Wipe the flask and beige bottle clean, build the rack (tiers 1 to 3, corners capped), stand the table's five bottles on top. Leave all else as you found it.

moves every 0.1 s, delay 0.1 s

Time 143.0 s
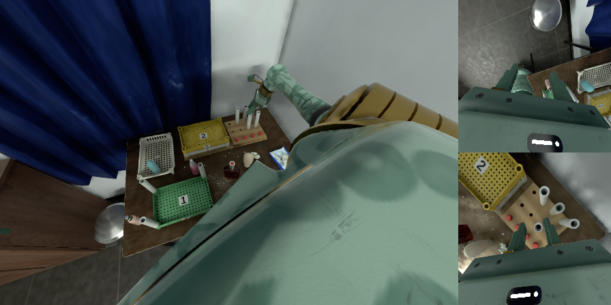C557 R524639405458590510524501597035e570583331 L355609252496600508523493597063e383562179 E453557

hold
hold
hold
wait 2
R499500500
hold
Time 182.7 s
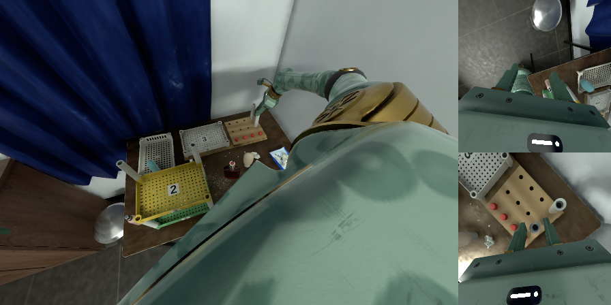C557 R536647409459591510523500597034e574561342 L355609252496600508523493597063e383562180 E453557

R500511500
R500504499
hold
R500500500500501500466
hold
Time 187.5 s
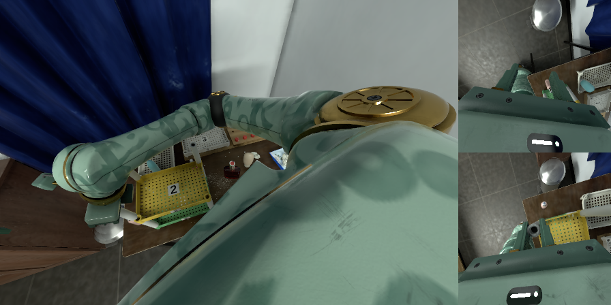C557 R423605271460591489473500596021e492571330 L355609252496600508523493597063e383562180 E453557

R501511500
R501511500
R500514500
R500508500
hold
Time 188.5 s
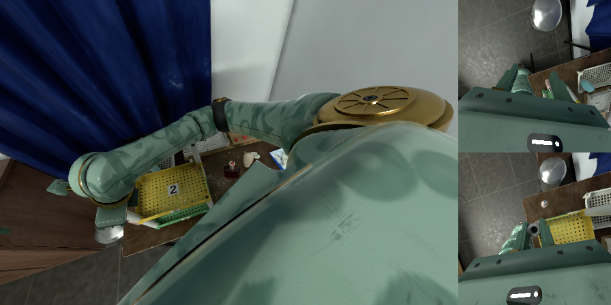C557 R423610271459591489473500596021e494575329 L355609252496600508523493597063e383562180 E453557

R498515500
R499515500
R500510501
R502504501500500498514
R502503501
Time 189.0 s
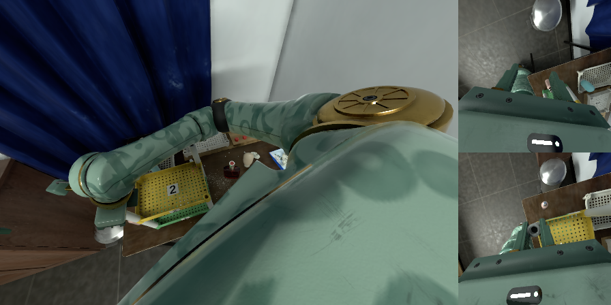C557 R423610271459590489473500596021e494575329 L355609252496600508523493597063e383562180 E453557

R500500500
hold
hold
hold
hold
R501482500
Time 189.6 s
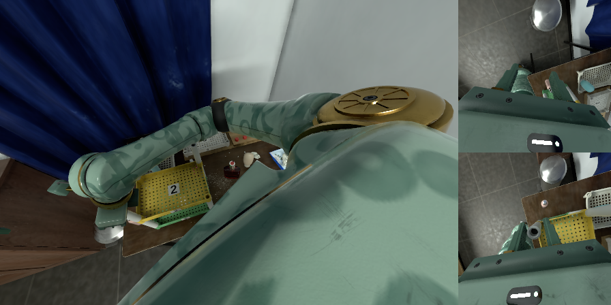C557 R423611271460591489473500596035e494575329 L355609252496600508523493597063e383562180 E453557

R501465502
R504461509e496477511
R507466519
R513475534500504500500
R519483546500509500500
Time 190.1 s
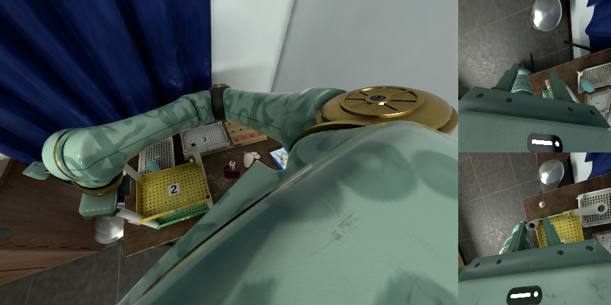C557 R425597275460591489473500596035e493566334 L355609252496600508523493597063e383562180 E453557

R525493555500514500500
R528500559500516500500e549498525
R530506560500517500500e554502520
R531510560500518500500e555501516
R533513559501519499500e555500512
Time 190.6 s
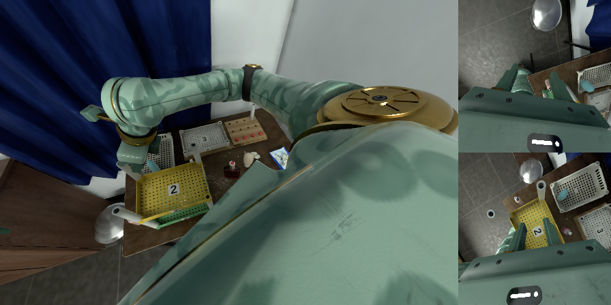C557 R437593303458591498497500600035e516562348 L355609252496600508523493597063e383562180 E453557

R534515558501520499500
R534515556500520500500
R536516556500520500500
R537517556501521500500
R537517555501521500500
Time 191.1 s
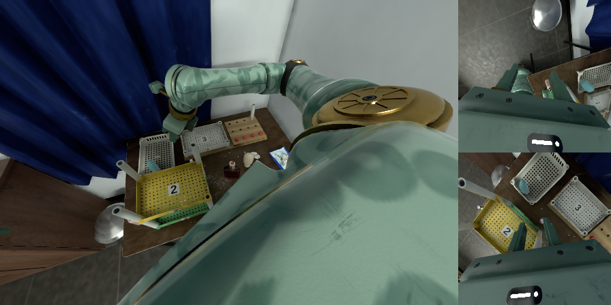C557 R455601334460591513532501595035e545561351 L355609252496600508523493597063e383562180 E453557

R538517554500521500500
R540518554500521499500
R540518552501521500500
R541519552501521500500
R541519551500520500500
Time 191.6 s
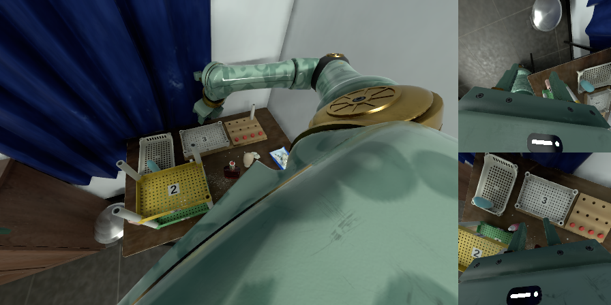C557 R475611363468591527565500576035e565556348 L355609252496600508523493597063e383562180 E453557

R542519551500519500500
R542518549501518500500
R543519549501518500500
R542519547500517500500
R544519547500516500500
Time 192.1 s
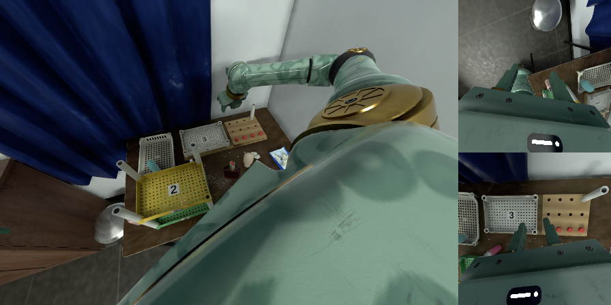C557 R497621390479591537587500549035e574552345 L355609252496600508523493597063e383562180 E453557

R545520547500514500500
R544521546501511500500
R543522544501507500500
R541521540
R534521533500500500500
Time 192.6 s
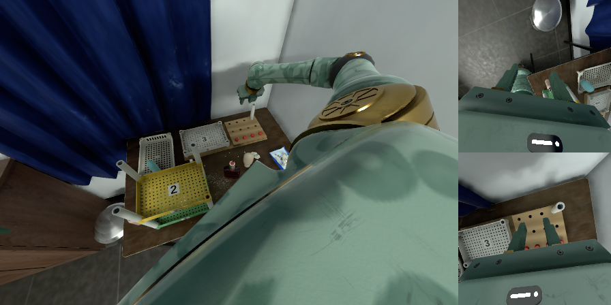C557 R521632415488591541596500528035e574554344 L355609252496600508523493597063e383562180 E453557

R525518524
R513511512
hold
hold
hold
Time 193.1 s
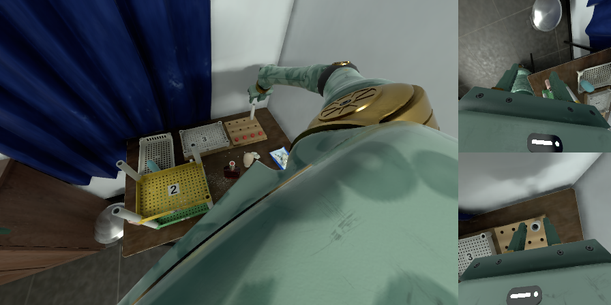C557 R532639426488591540596500528035e570559345 L355609252496600508523493597063e383562179 E453557

hold
hold
R499500500
hold
R499499500
hold
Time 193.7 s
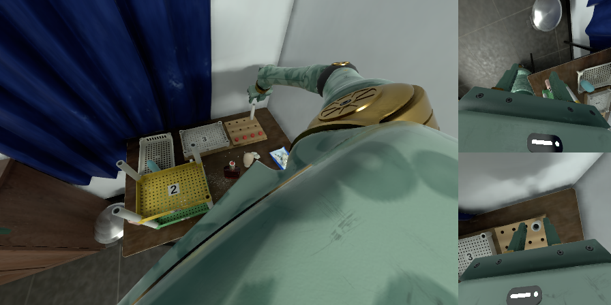C557 R532640426488591541596500528035e569560345 L355609252496600508523493597063e383562180 E453557

hold
R500500499
R500508500
R501521501
R500528501
R500526500
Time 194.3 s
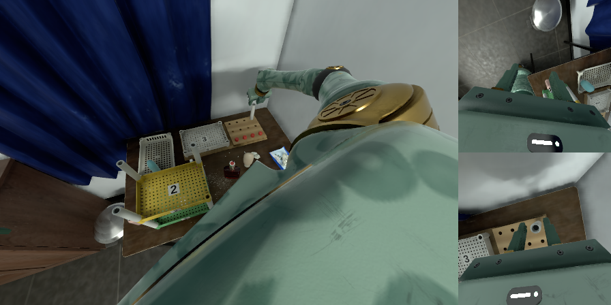C557 R532645426488591540596500528035e567562345 L355609252496600508523493597063e383562180 E453557

R501516499
R501507499
hold
hold
R500499500500500500465
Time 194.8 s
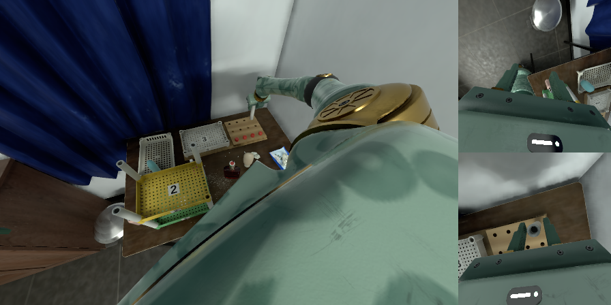C557 R532651426488591541596500528035e563567345 L355609252496600508523493597063e383562180 E453557

hold
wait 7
R501499500
hold
hold
hold
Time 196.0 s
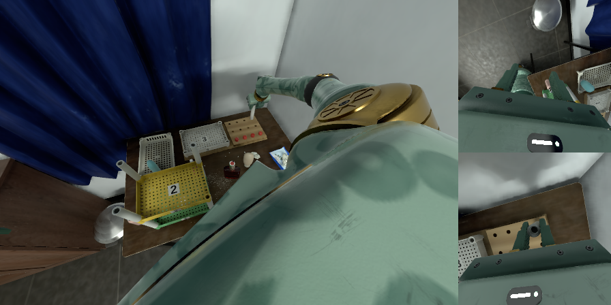C557 R532651426488591540596500528021e563567345 L355609252496600508523493597063e383562180 E453557

R500482499500499500500
R498464498500496500500e519474503
R492448496500488500500
R485441491500480500500
R476440485500475500500
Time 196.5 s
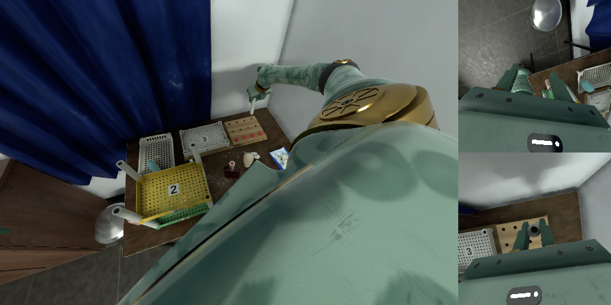C557 R529635425484591539592500539021e570558345 L355609252496600508523493597063e383562180 E453557

R467444481500473500500
R461449476499471500500
R457453472499470500500
R454458468500468500500
R452464465500468500500
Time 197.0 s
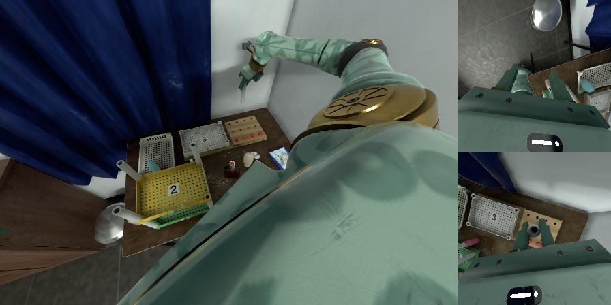C557 R511608413467591527562499578021e576547345 L355609252496600508523493597063e383562180 E453557

R451468462499467500500
R452471460499467500500
R452475456500465501500
R453478453500465501500
R455481451500466500500
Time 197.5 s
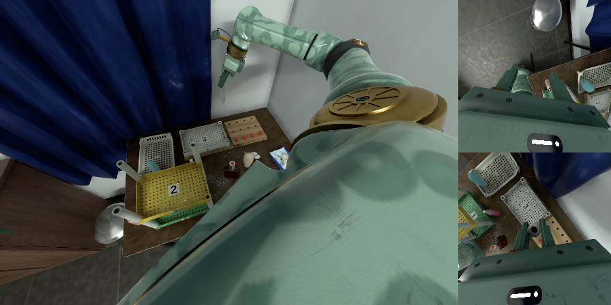C557 R486593393458591504507499600021e569549348 L355609252496600508523493597063e383562180 E453557

R457483450499466500500
R460487447499465500500
R463490445500465500500
R468492442500466500500
R472495440500466500500
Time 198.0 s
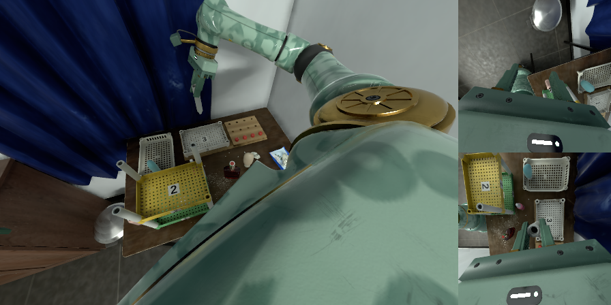C557 R465586365464591478447499584021e553552352 L355609252496600508523493597063e383562180 E453557

R478499437500467500500
R484502435499467500500
R492505435499468500500
R499509434500468500500
R508512435500470500500
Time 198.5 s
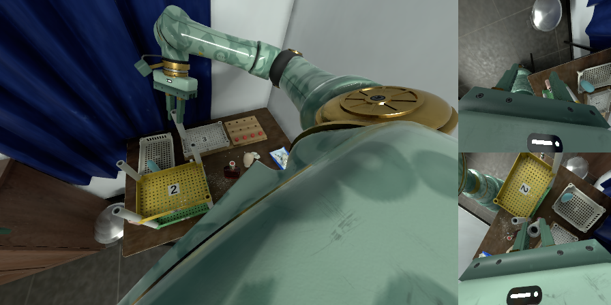C557 R456587331484591462408500539021e536556353 L355609252496600508523493597063e383562180 E453557

R516514438499472500500
R524517442499473499500
R530520444499473499500
R535521451500476500500
R536521458500480500500
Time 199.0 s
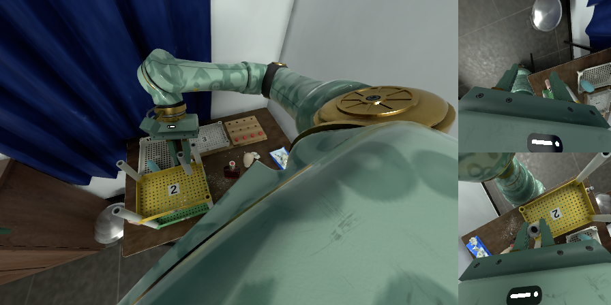C557 R467596300505591459401500488021e529562350 L355609252496600508523493597063e383562180 E453557

R531519469499487499500
R524517479
R513510490500499500500
hold
hold
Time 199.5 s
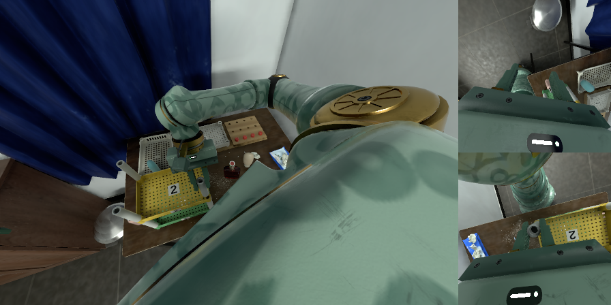C557 R479604288512591460404500472021e532569348 L355609252496600508523493597063e383562180 E453557

hold
R502505499
R504510498
R503512498
R501511499
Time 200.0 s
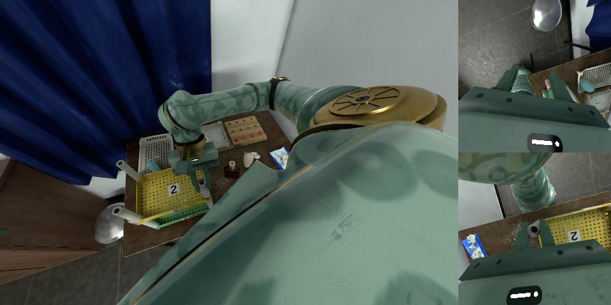C557 R480606287512591460404500472021e534571347 L355609252496600508523493597063e383562180 E453557

R500511500e503510495
R500511500
hold
R500504500
hold
hold
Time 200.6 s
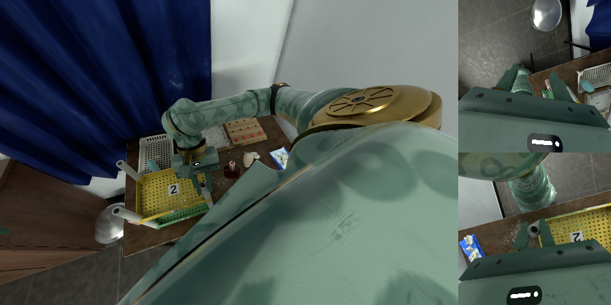C557 R480610287512591460404500472021e535574346 L355609252496600508523493597063e383562180 E453557

R501508498
R501513497
R501514498
R501514499
R500509501
R500503502500500500514
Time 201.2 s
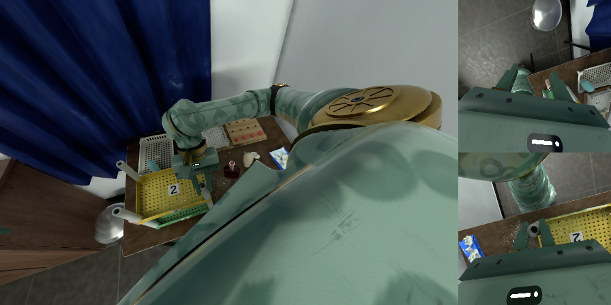C557 R480611287511591459404500472021e535575346 L355609252496600508523493597063e383562180 E453557

R500502501
hold
hold
hold
hold
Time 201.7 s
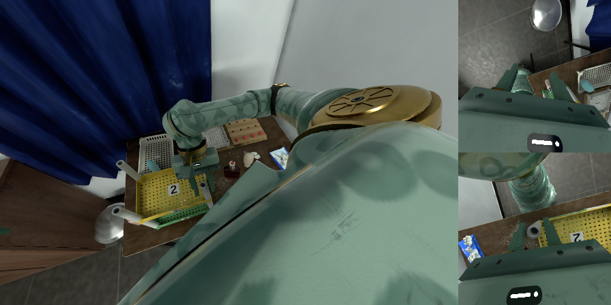C557 R480611287512591459404500472035e535574345 L355609252496600508523493597063e383562180 E453557

R500485502500501499500
R501472505500503499500
R501469518501507498500
R502476534502513497496
R502482550502518495500
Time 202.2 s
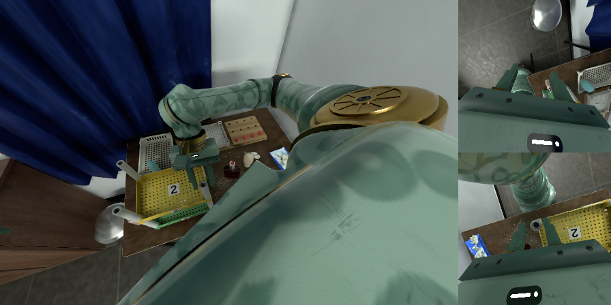C557 R480602291511591460403501477035e536567349 L355609252496600508523493597063e383562180 E453557

R501489559503522494495
R499497564504525494500e526485502
R498507564505526494500
R496517564506527494500
R495526562508528494500
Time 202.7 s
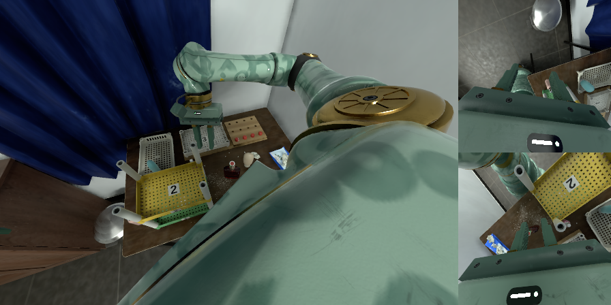C557 R480598321504592462402511518026e549557352 L355609252496600508523493597063e383562180 E453557

R493536557509529493500
R492544551510528494500
R491551544510527495500
R491556539511527495500
R490560532512526495500
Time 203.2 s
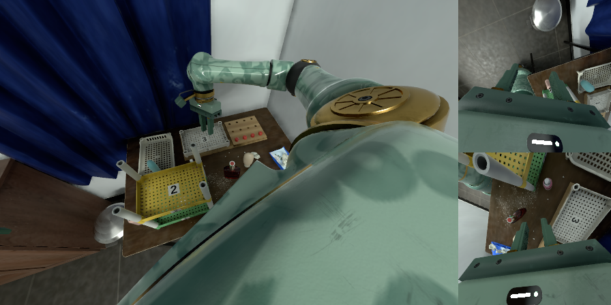C557 R476618350498597475425515565026e549562350 L355609252496600508523493597063e383562180 E453557

R490563526512525496500
R489564520512523497500
R490562514511520497500
R492553508508514498500
R494542503506508499500
